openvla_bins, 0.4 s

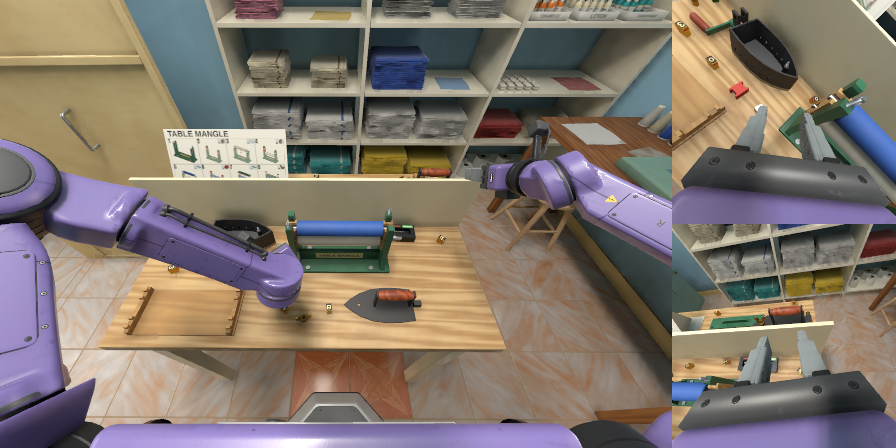R 348 -124 597, -9 -26 96, 99 -9 7, 38. L -164 80 631, -31 -9 95, 81 -55 21, 46. Base. Head 0 50. Camera 705, 0 -64 -77

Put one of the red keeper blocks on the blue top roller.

128 128 128 128 128 128 103 84 141 153 128 147 179 126 128 128 128 128 128
